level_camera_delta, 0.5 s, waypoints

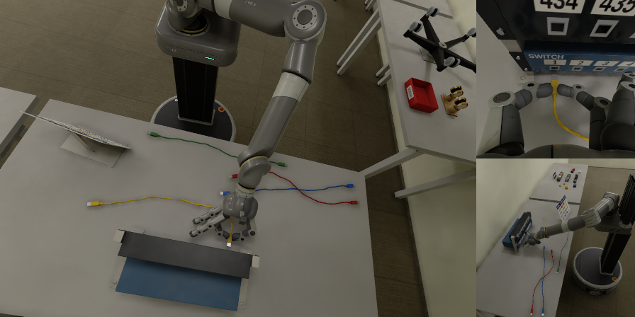R 108 760 47, -15 68 -71, -98 -1 20, 6, tips 0 -17 158, 30 121 161, 0 12 160, -30 124 158. Base. Camera 820, 16 90 41, 98 -18 0

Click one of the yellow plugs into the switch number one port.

R498500490500500500494t500517489i500500500m500474482r500502498 B500500500
